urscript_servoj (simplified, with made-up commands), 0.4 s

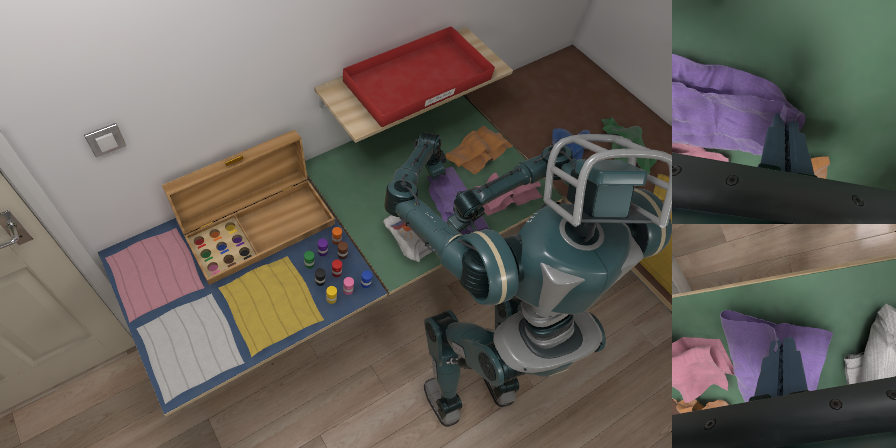R joints 73 -3 -100 94 66 -99 85, 349 47 50, 16 -26 -95, -22 93 -30, 2. L joints 78 18 -96 62 95 -63 -47, 571 59 48, 4 -28 -96, 100 3 3, 2. Torso joints 363. Base. Camera -435 775 1570, 51 -18 -84, -31 -95 2
right: servoj([1.2787, -0.0516, -1.7522, 1.6361, 1.1449, -1.7232, 1.4871])
right: rq_move(251)
left: servoj([1.3623, 0.3209, -1.6813, 1.0847, 1.6636, -1.1019, -0.8212])
left: rq_move(251)
set_torso([0.363])
set_base([0.000, 0.000, 0.0000])

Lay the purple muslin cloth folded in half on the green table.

right: servoj([1.2466, -0.1732, -1.7824, 1.4346, 1.1882, -1.7369, 1.4442])
right: rq_move(254)
left: servoj([1.3008, 0.3406, -1.6367, 1.0151, 1.7277, -1.0988, -0.9587])
left: rq_move(253)
